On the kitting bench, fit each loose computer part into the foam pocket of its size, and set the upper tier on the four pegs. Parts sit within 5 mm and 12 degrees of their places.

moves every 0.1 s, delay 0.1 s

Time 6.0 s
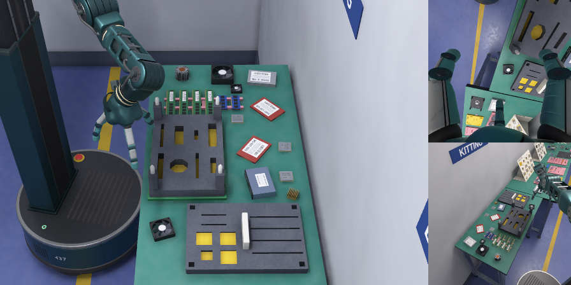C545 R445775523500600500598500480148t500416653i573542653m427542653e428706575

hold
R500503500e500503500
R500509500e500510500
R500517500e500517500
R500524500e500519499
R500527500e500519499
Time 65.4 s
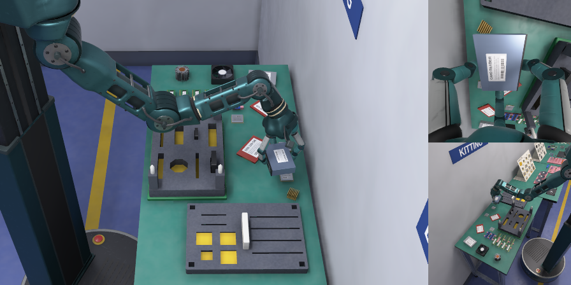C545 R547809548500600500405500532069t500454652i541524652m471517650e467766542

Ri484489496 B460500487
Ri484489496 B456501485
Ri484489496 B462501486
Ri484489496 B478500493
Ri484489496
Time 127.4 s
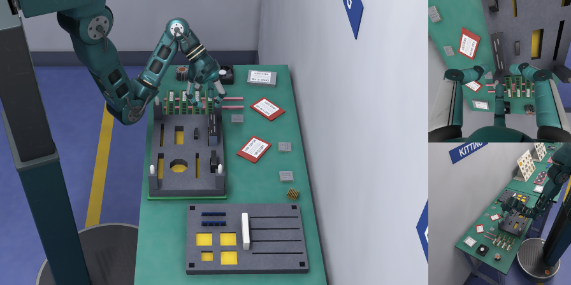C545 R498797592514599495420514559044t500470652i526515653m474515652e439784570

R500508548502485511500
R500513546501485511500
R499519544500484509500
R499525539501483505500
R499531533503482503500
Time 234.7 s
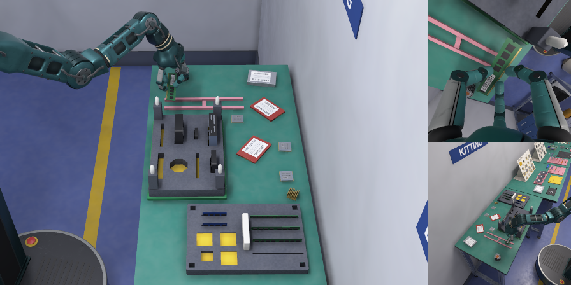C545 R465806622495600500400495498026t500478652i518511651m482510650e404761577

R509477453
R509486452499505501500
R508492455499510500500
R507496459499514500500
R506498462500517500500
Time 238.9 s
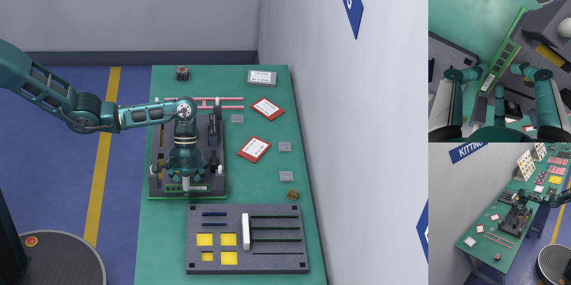C545 R482823530500600508497492600044t500470652i526515653m473516652e416765538

R500492494514500500500t500501500i499499500m501499500
R500496492517500500500t500504499i495497498m506497498
R501499491518500500500t500501500i499499500m503498500
R501501492517500500500t500503499i495497498m504498499
R501502493517500500500t500499501i501501501m499501501
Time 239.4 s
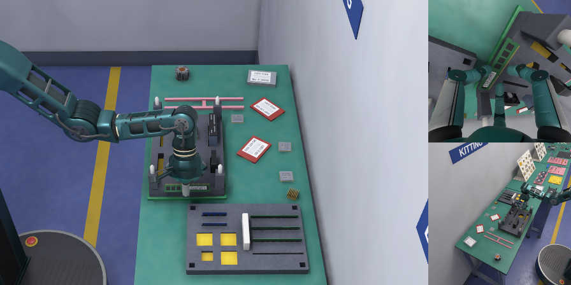C545 R482820528499593536497464593033t500475652i521512652m478512652e417764529

R501504494516499500500m499500501
R500509495513500500500
R500511497508500500500
R500509501504500500500
R500506504
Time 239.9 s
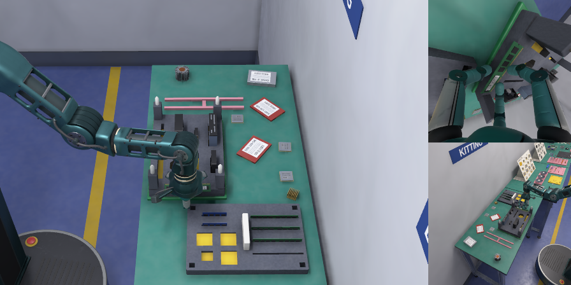C545 R483824526499583556497444583035t500474653i522513653m478513653e419761522

R500503507
R499501508497500500500
R499498507491500500500
R500495505486500500500
R501493505484500499500
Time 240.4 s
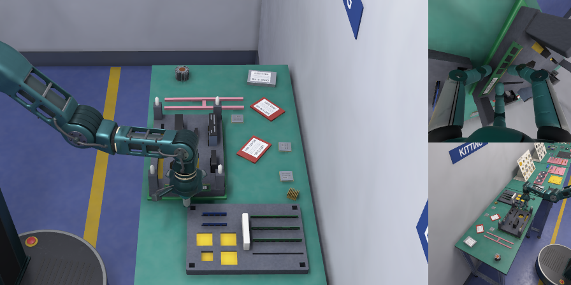C545 R483824529499587549497451587035t500474653i522513653m478513653e417763527

R500493506484500499500
R499495507484500500500
R500496507484500500500
R500497507484500500500
R500498507484500500500
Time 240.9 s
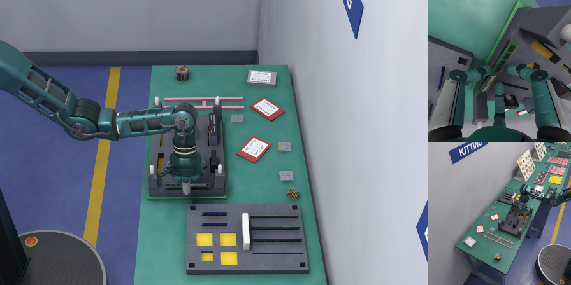C545 R483822531500598521497479598035t500474653i522513653m478513653e416765537

R500499508484500500500
R500498507487500499500t500506500i496497500m505497500
R500497504493500500500t500511500i491495500m509495500
R500497500t500504498i496497498m504497498
R500496499t500502499i498499499m502499499
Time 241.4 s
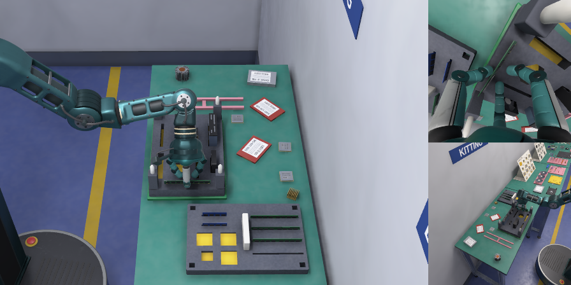C545 R483821534501600500497500600026t500479653i519511653m481511653e416765543

R500496499500500500500t500503500i496498500m504498500
R500498500t500504499i496498499m504498499
Rt500500501i500500501m500500501
Rt500503500i497498500m503498500
Rt500503501
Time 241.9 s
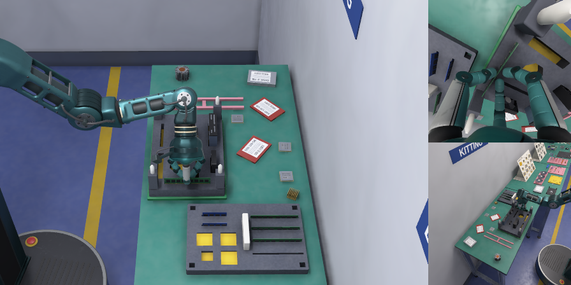C545 R482819533500600500497500600016t500483652i514508652m486508652e416764543

Rt500505500i496498500m504498500
Rt500505500i496498500m504497500
Rt500505500i496498500m504498500
Rt500501500i496497500m505497500
Ri495497500m505497500
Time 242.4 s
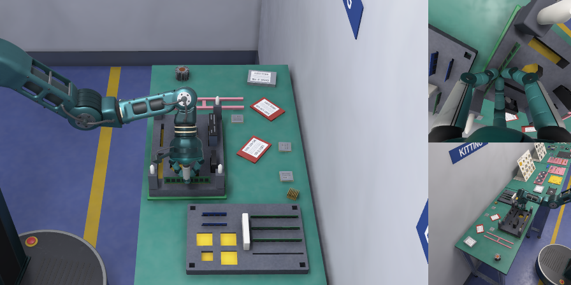C545 R483819533500600500497500600006t500489653i510506653m490506653e416764543

Rt500500499i494497499m506497499
Rt500505498i496498498m504498498
Rt500509496i493496495m507496495
Rt500513494i489493492m511493492
Ri488493492m513493491
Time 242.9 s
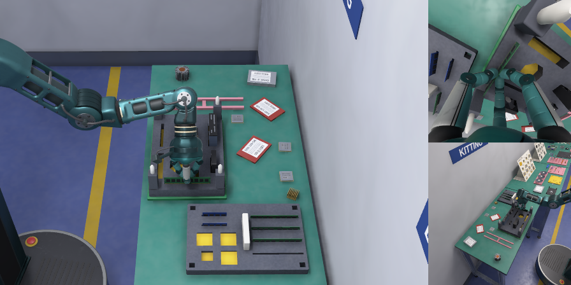C545 R483819533500600500497500600002t500488653i507504653m493504653e416764543

Rt500512494
R500498500
R500495500
R499484496
R498472490500501500500
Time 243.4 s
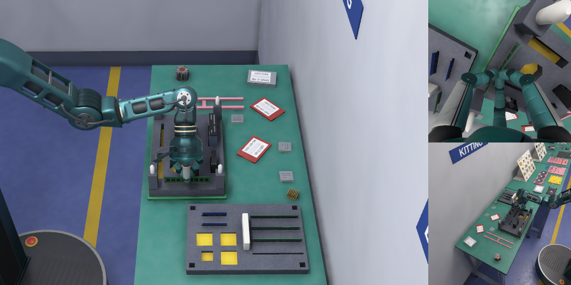C545 R482818533500600500497500600000t500489653i506504652m494503652e416764542

R497474477
R496483463500501500500
R494493455500502500500
R495498455
R495500462500501500500
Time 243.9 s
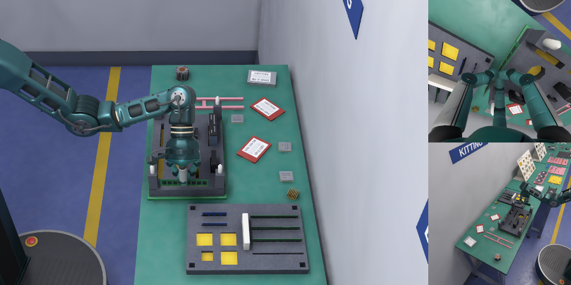C545 R481808519501600500499500600000t500489653i506504652m494503652e416765536

R496500472
R498500484
R500500494499501500500
hold
hold
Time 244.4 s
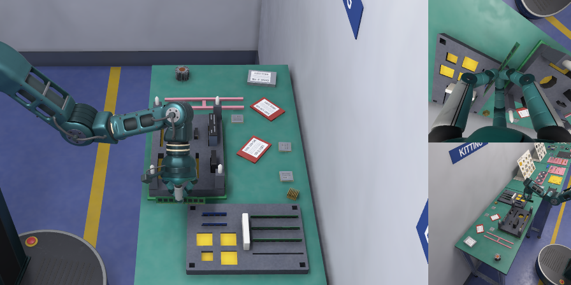C545 R479808506501600500501500600000t500489653i506504652m494503652e415766530

B502500500
B510500501
B522500503
B534500504
B545500506
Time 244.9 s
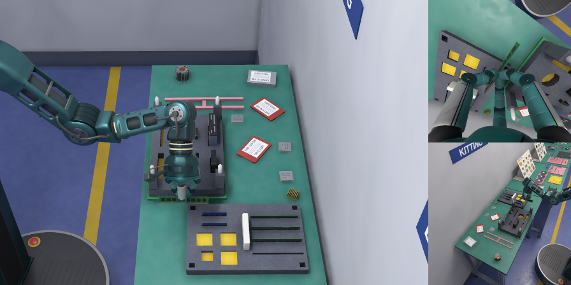C545 R485807506501600500500500600000t500489653i506504652m494503652e424766529

B554500507
B560500508
B563501508
B564501509
B561501507
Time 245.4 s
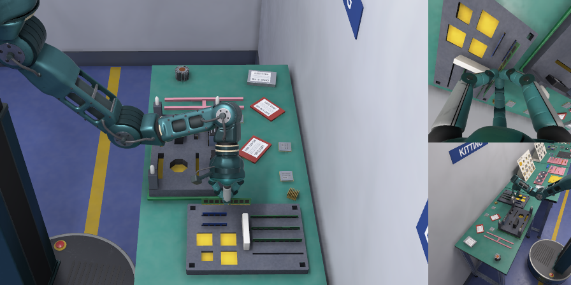C545 R517808506501600500497500600000t500489653i506504652m494503652e456766527

B555500505
B547500504
B537500505
B525500504
B512500502
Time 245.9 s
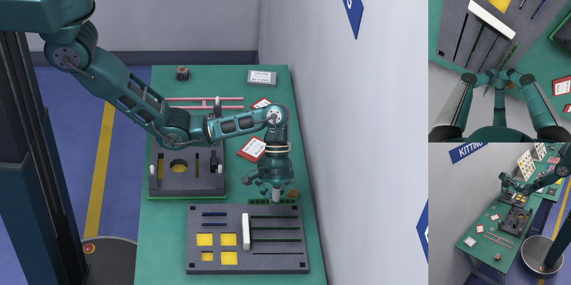C545 R544809506500600500496500600000t500489653i506504652m494503652e479766526

hold
hold
hold
R500500500
hold
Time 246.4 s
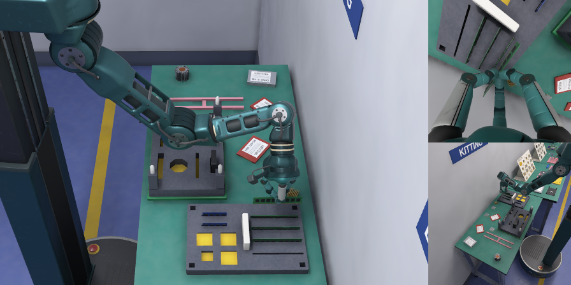C545 R544808506501600500495500600000t500489653i506504652m494503652e480766527

hold
hold
hold
R499499483
R500500465500501500500
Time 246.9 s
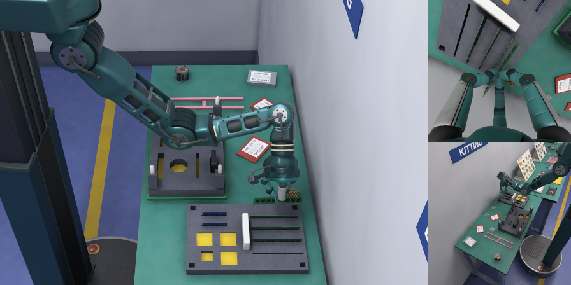C545 R545808506501600500495500600000t500489653i506504652m494503652e480766525

R500502455500502500500
R499505453500502500500
R498514457
R499522465500501500500
R499526479
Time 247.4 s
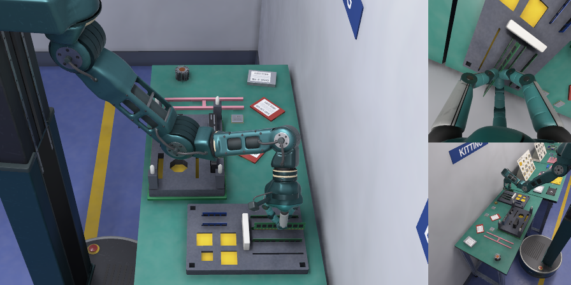C545 R544812483500600500498500600000t500489653i506504652m494503652e480763514

R500524492
R500515499
R500505500
hold
hold
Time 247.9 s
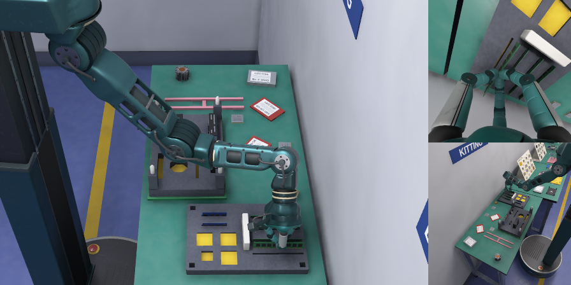C545 R544820479500600500498500600000t500489653i506504652m494503652e480763513

hold
R500502499501500500500
R500503497503499500500
R500504496503499500500
R500504496
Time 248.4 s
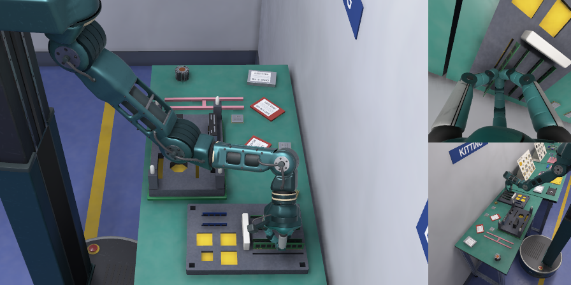C545 R544821478500600503498497600000t500489653i506504652m494503652e480763512

R501504498
R501504499
R500505500
R500505500
R500505500
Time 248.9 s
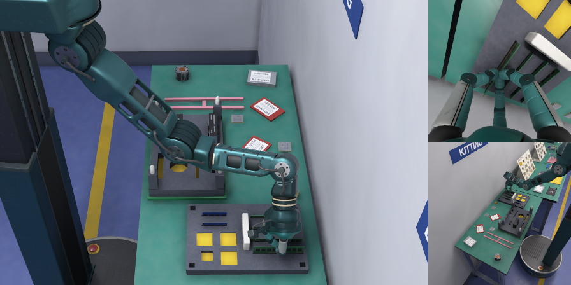C545 R544824477500600503497497600000t500489653i506504652m494503652e481762512

R500504500
R500505501
R500505501
R500503501
R500502500
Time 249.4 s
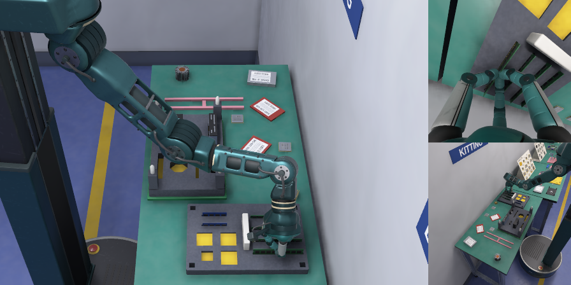C545 R545827477500600503497497600000t500489653i506504652m494503652e481762512

R500502499
hold
R500501498
hold
R500501499
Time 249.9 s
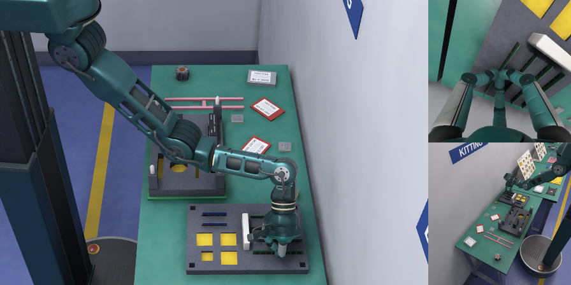C545 R545827477500600503497497600000t500489653i506504652m494503652e481762511

R500502500
R500502501
R500502501
R500503500
hold
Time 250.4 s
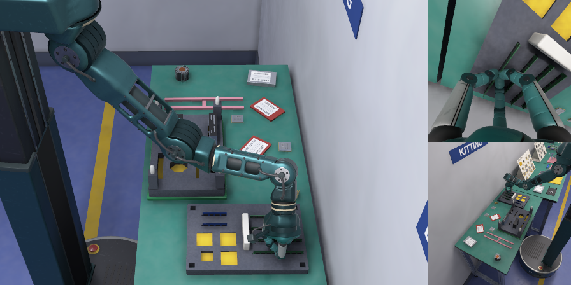C545 R545828477500600503498497600000t500489653i506504652m494503652e481762511

hold
Rt500507497i493496496m507496496
Rt500501499i499499499m501499499
Rt500499500i501500500m499500500
Rt500499500i501501500m499501500
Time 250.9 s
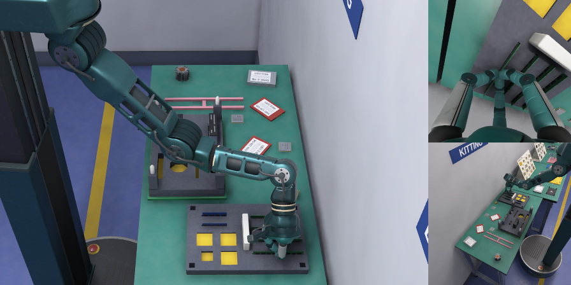C545 R545828477501600503497497600002t500488653i507504652m494504652e481762511

Rt500498500i502501500m498501500
Rt500498500i502501500m498501500
Rt500492500i508505500m492505500
Rt500490499i510506500m489506500
Rt500490499i508505500m492505500
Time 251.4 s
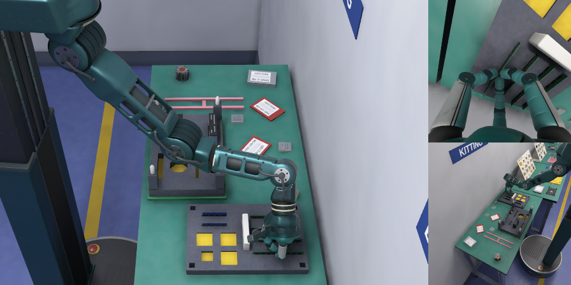C545 R545829477500600503497497600011t500485652i512507652m489507652e481762511

Rt500492500i504502500m496502500
R500499500i500500501
R500496500
R500490505t500493501i507504501m493504501
R499478515t500490501i512507500m488507501
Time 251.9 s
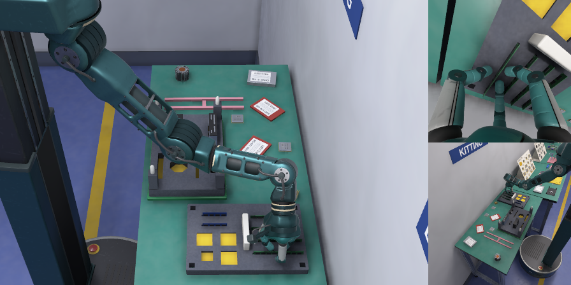C545 R544828477500600503497497600026t500475652i517510653m483510652e481762512

R498474528t500486500i516509499m485509500
R497484541t500485500i517510500m484509500
R496495550t500483500i517510500m484509500
R496500552t500485500i515509500m485509500
R497501552501499501500
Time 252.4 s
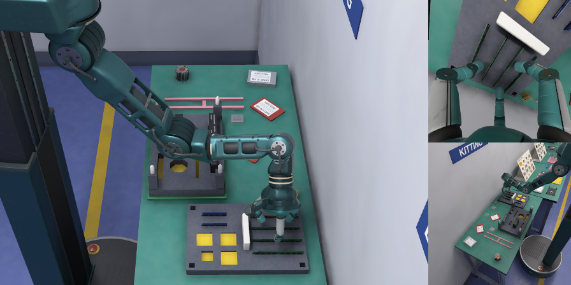C545 R543819497501600503497497600075t500453653i539523653m461522653e477768523

R497500552501496501500
R496500552500494500500t500499500
R496500552500493500500
R496500552500492500500
R496500553500491500500
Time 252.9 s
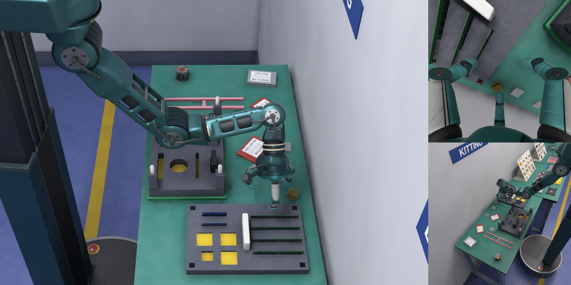C545 R541819525500600502488498599091t500446652i546527652m454527653e473770535

R496500552500492500500
R497500552500492500500
R497500552500492500500
R496500552500492500500
R496500552500492500500
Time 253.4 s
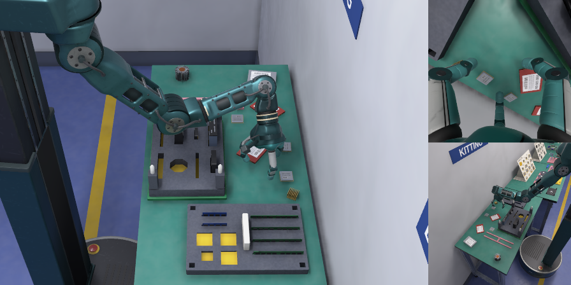C545 R539820553500600501473499596091t500446652i546527652m454527653e472769548

R496500552500492501500
R497502550500492500500
R497509545500492500500
R498515535500493500500
R499519520500496500500
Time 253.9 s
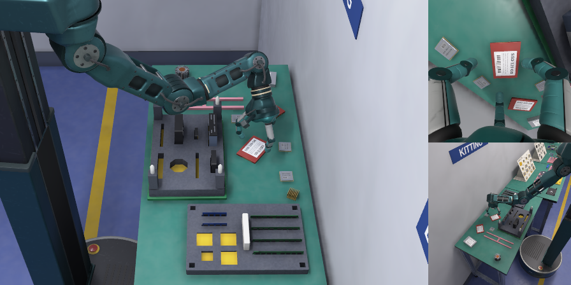C545 R537822580500600500459500591091t500446652i546527652m454527653e474762562

R500517507
R500509501
R500502500
hold
hold
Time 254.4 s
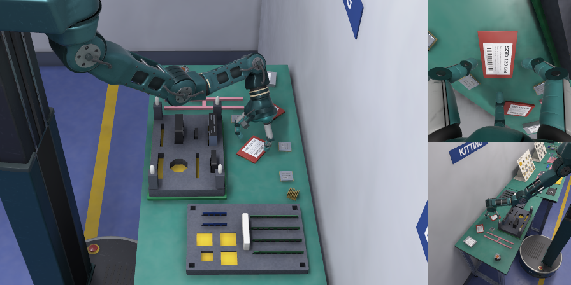C545 R536828583500600500457500590091t500446652i546527652m454527653e475761563

R501504498
R502509497500501499500
R503512497
R502513499
R500510500
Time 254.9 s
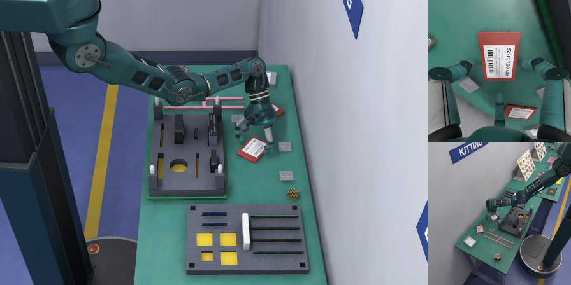C545 R537832582501600500458500591091t500446652i546527652m454527653e476759563

R499506500
hold
hold
R500501500t500503500i498499500m502499500
Rt500508500i493496500m507496500
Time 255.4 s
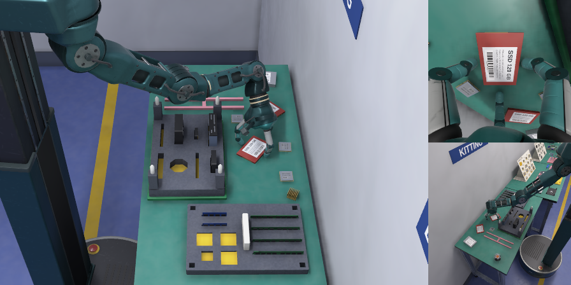C545 R537834582500600500458500591090t500447652i546527652m454527653e476759563

Rt500512500i489494500m510494500
Rt500512500m510494500
Rt500499500i501500500m510494500
Rm511494500
Rt500502499i499499500m504498500
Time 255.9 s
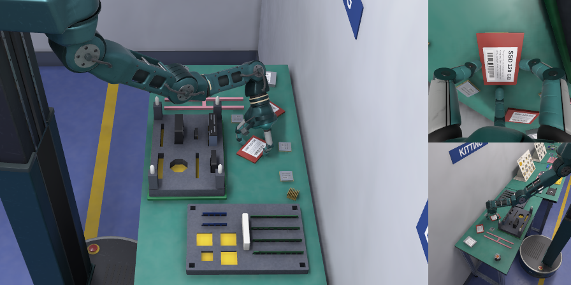C545 R537834582500600500458500591074t500453653i542524652m466520653e476759563

Rt500508499i493496500m503498499
Rt500509499i491495499m502499498
R500500500t500508499i490494499m503498498
R500499500
R500499500
R500499500
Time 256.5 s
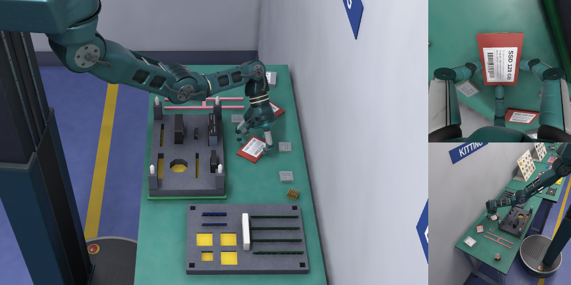C545 R537833582500600500458500591064t500457652i540523652m472516651e476759563

R500499500t500507499i491495499m503498500
R501499500t500507499i491495498m504498499
R501498500t500508499i490494498m505497499
R500497500t500509499i489494498m505497499
R500496500t500510498i488493497
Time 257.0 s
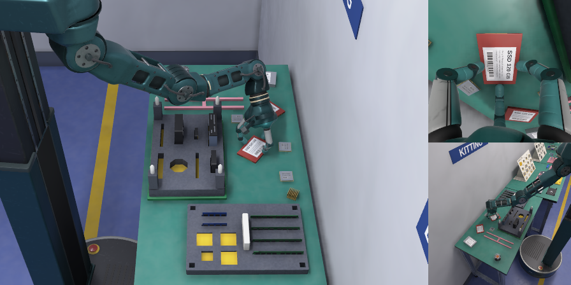C545 R537833582501600500458500591057t500460652i537522652m476514650e476760563

R500494500i487492497m504498499
R500489500t500511497i486492496
R499483499500499500500
R499470498500497500500
R498459496500494500500
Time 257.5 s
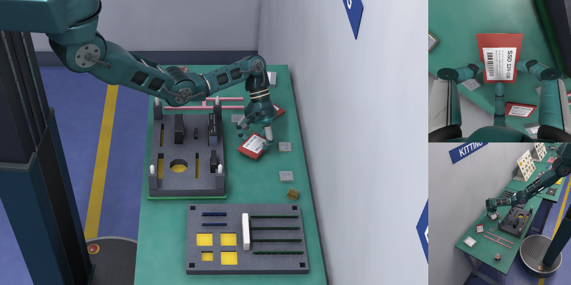C545 R537826582501600500457500590054t500460652i537522652m480511649e474762562

R494454489500492500500
R490455481500490501500
R485463470499489501500
R482473463499489501500
R482485464500491501500
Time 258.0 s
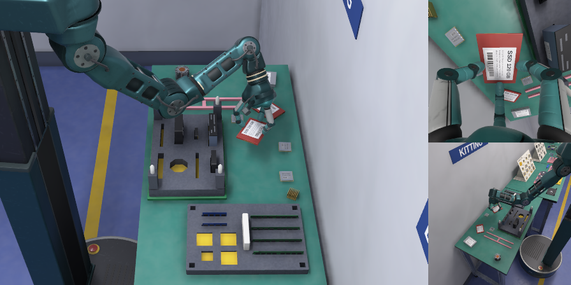C545 R532804572501600500442500582054t500460652i537522652m481511649e467770554

R486493472500493500500
R492498484499496500500
hold
hold
hold
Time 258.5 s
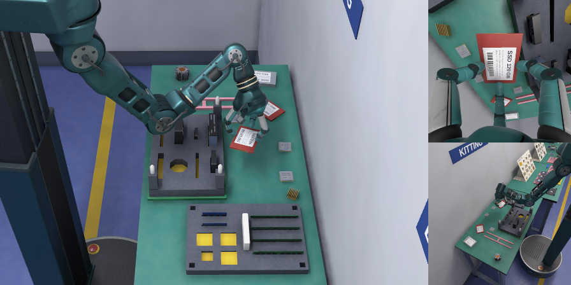C545 R527801562501600500435500576054t500460652i537522652m481511649e463774549

R500500500
hold
B497500501
B487500503
B474500507
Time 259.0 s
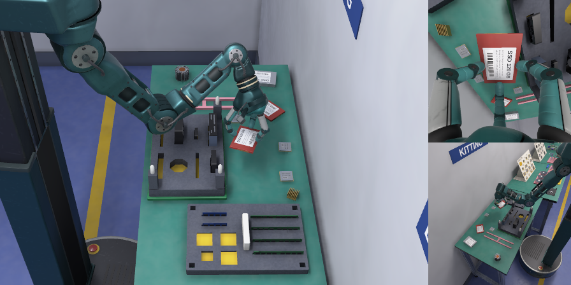C545 R527801563500600500435500576054t500460652i537522652m481511649e461774550

B461500510
B450499513
B443499515
B439499514
B439499514
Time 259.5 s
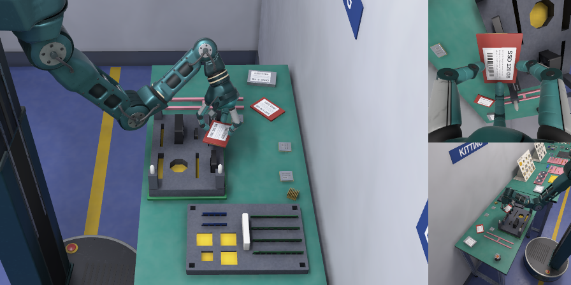C545 R500801570501600500432501573054t500460652i537522652m481511649e433774554

B441499515
B448499513
B457500510
B469500507
B482500505
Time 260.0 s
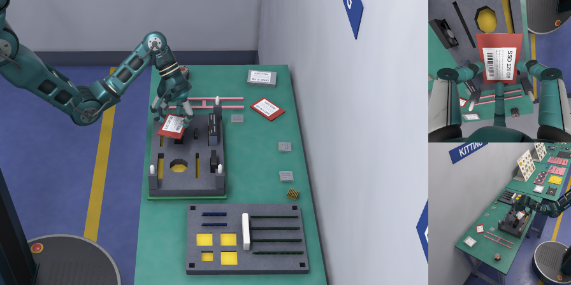C545 R469801576501600500429501570054t500460652i537522652m481511649e406774557

hold
hold
hold
hold
hold
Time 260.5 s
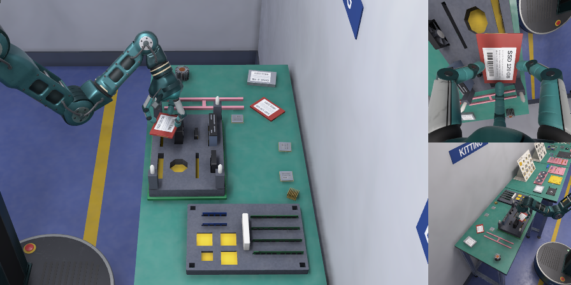C545 R468801577500600500428500570054t500460652i537522652m481511649e405774557

R491500485501496500500
R486504469502492500500
R484511461502490500500
R484518461502490499500
R486527468502490499500
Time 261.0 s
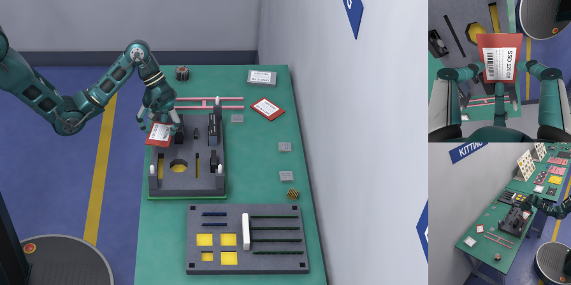C545 R462804564501600503420499561054t500460652i537522652m481511649e395781546

R489534478501490500500
R494532489501492500500
R498526495501495499500
R500517498
R500510500i486492497
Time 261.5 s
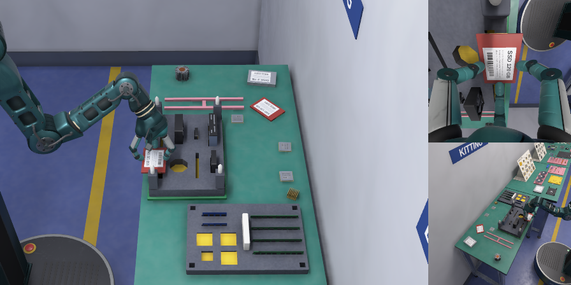C545 R458820556501600505413498549054t500460652i537522652m481511649e384785539

Rt500505498i491495498m494503501
R500501500t500495500i501500500m483510503
Rt500488500i507504500m476514503
Rt500488500i509505500m479512502
hold
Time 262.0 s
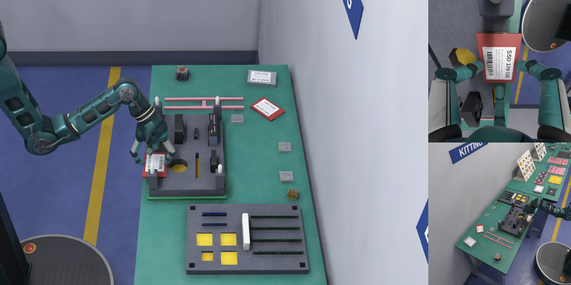C545 R458821556501600505413499549074t500453652i540523652m463521652e383785539

Rt500497500
hold
hold
hold
R495492496500502498500t500506500i495497500m505497500
R491486493500505495500t500512500i490494500m510494500
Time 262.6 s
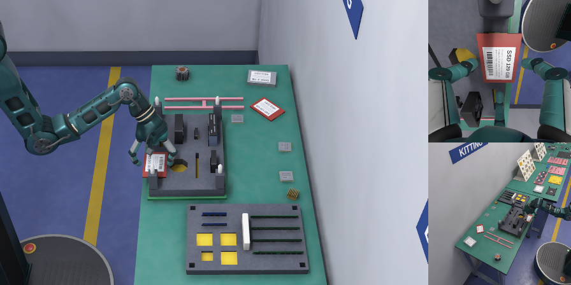C545 R458821555502600505413499549089t500447652i545526652m455526652e383785539

R490490493500508490500t500512500i490494500m511494500
R492498495500510487500t500512500i490494500m510494500
R494501496500511485500t500504500i497498500m503498500
R495501497501512485500t500504499i495497499m505497499
R495502497502512485500t500502500i499499500m501499500
